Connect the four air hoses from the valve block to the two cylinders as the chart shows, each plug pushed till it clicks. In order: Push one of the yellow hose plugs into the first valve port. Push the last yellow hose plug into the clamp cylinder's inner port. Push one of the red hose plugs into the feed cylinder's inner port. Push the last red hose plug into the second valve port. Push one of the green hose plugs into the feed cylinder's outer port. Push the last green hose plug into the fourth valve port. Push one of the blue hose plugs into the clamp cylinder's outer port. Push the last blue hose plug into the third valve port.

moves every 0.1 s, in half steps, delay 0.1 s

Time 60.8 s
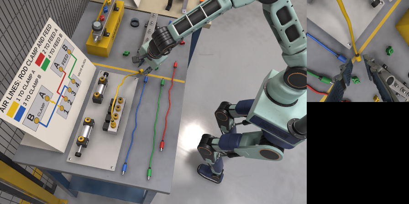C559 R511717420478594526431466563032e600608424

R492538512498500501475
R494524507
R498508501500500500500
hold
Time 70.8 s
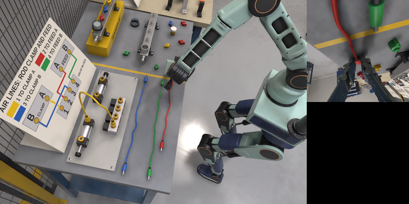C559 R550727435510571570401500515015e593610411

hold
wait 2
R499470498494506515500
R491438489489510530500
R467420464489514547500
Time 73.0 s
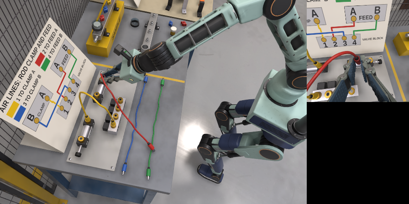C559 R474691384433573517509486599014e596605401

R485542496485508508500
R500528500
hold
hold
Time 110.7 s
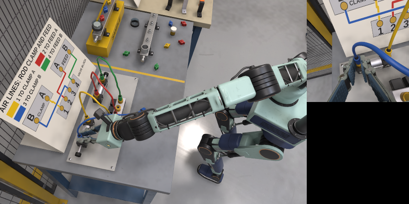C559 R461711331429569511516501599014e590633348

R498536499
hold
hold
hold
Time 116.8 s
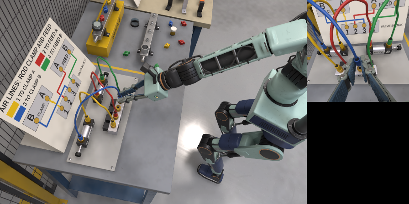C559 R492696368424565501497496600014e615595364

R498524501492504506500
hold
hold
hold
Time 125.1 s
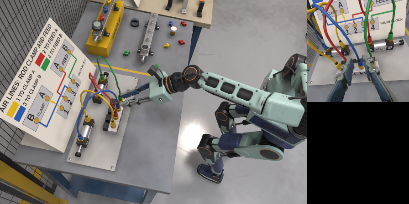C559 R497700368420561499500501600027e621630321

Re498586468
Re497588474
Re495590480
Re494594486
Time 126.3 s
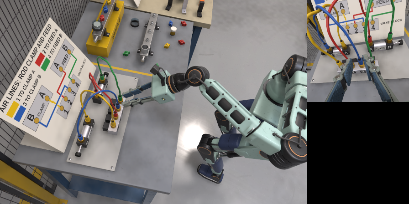C559 R500697368420560499499501600034e622663311

R579442508
R579442508
R575446506
R499502498500500500500
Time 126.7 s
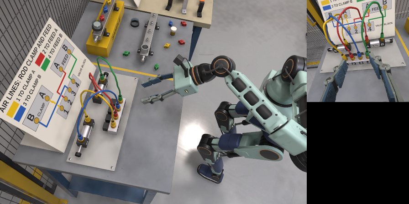C559 R517684369420560499500501600060e633655307

hold
hold
hold
hold
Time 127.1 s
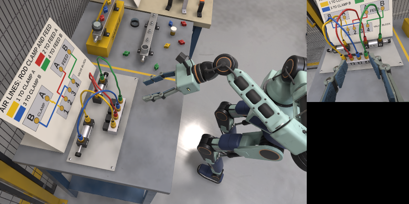C559 R517684370420560500500501600060e633655308

R500500500500500500500
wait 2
R494500523500504500500
R487500548500510500500
R481500561500512500500
R482500557500512500500
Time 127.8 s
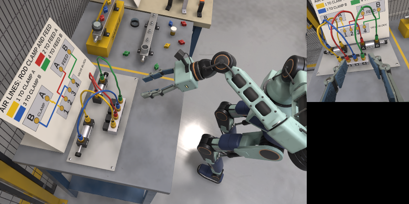C559 R515685375420560503504501600060e630654309

R484500550500510500500e465502513
R489500540500508500500e472504511
R494500523500506500500
hold
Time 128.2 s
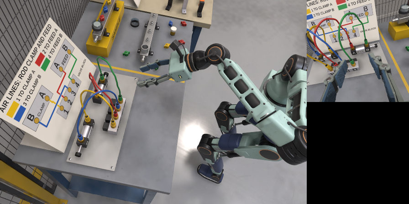C559 R512685386420560508512501599060e622654312

hold
hold
hold
hold
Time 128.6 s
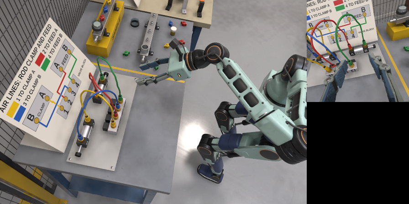C559 R511685387420560509513501599060e621654312

hold
hold
hold
hold
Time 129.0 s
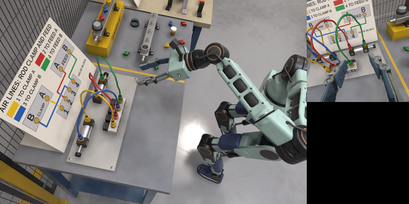C559 R511685387420560510513501599060e621654312

hold
hold
hold
hold
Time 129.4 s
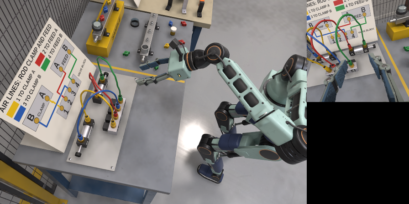C559 R511685387420560510513501599060e621654312

done
